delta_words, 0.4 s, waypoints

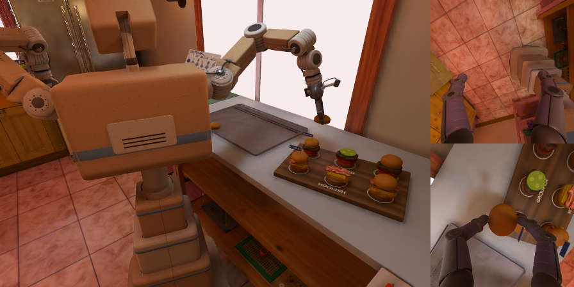R 411 410 911, 31 94 -12, -36 0 -93, 50, tips 0 -32 146, 0 34 146. L -705 362 994, 0 100 0, 97 0 26, 126, tips 0 75 146, 0 -74 147. Base. Camera 572, -3 49 87, 100 5 0

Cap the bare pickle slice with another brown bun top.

R right 45 down 22 near 88 ccw 1 tipright 1 close 15t500504499i500496499 L right 0 tipaway 0
